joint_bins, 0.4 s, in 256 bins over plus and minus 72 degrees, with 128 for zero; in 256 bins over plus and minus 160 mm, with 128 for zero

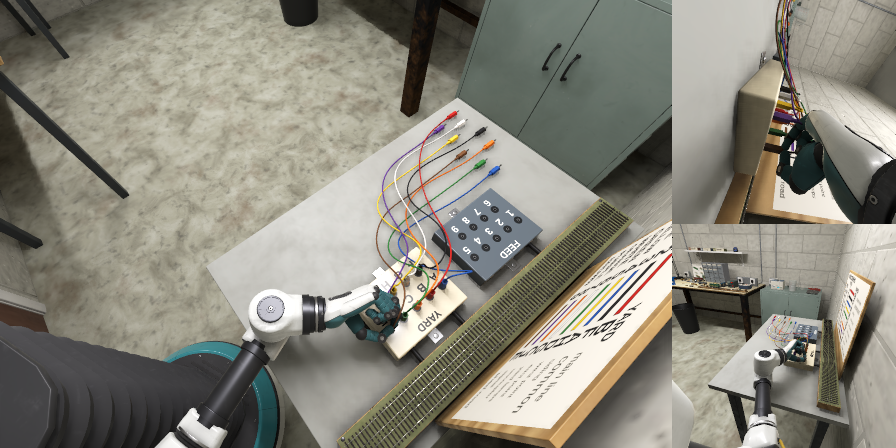R joints 2 14 80 -70 -57 25, 436 -485 68, -11 -93 -34, 97 -18 18, 0, tips 16 39 106, 19 53 108, 7 45 63, -10 43 56, -22 42 51. Torso joints 428. Base. Camera 292 -471 694, 40 25 -88, 45 -89 -5

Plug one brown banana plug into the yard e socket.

128 128 129 128 128 127 0 128 128 128 128 129 128 128 128 128 128 128 128 128 128 128 128 128 128 128
